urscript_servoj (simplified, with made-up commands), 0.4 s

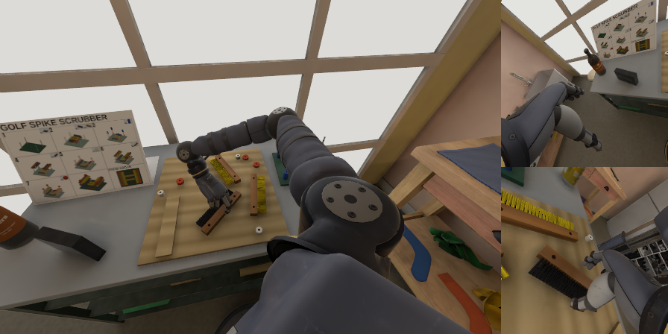R joints 81 50 -101 92 111 -98 -147, 416 -275 58, -1 14 -99, -100 -7 0, 72, tips 15 3 124, 24 90 125, 6 90 125, -10 40 66, -21 40 59. L joints 4 118 36 119 110 -79 43, 401 304 462, 0 0 -100, -100 0 0, 96, tips 15 12 123, 21 -106 124, 4 -106 125, -13 -107 122, -28 -104 102. Torso joints 778. Base. Head -52 44. Camera 100 -64 605, 44 -57 -70, -79 -61 0
right: servoj([1.4077, 0.8772, -1.7601, 1.5982, 1.9420, -1.7103, -2.5573])
right: rq_move(63)
right: set_thumb([0.015, 0.003, 0.124])
right: set_index([0.024, 0.090, 0.125])
right: set_middle([0.006, 0.090, 0.125])
right: set_ring([-0.010, 0.040, 0.066])
right: set_little([-0.021, 0.040, 0.059])
left: servoj([0.0684, 2.0562, 0.6314, 2.0687, 1.9259, -1.3803, 0.7445])
left: rq_move(0)
left: set_thumb([0.015, 0.012, 0.123])
left: set_index([0.021, -0.106, 0.124])
left: set_middle([0.004, -0.106, 0.125])
left: set_ring([-0.013, -0.107, 0.122])
left: set_little([-0.028, -0.104, 0.102])
set_torso([0.778])
set_base([0.000, 0.000, 0.0000])
set_head([-0.9132, 0.7751])

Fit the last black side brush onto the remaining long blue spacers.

right: servoj([1.3575, 0.8566, -1.7661, 1.5580, 1.9103, -1.6741, -2.5850])
left: servoj([0.0690, 2.0545, 0.6307, 2.0687, 1.9253, -1.3809, 0.7437])
set_base([0.000, 0.000, -0.0004])
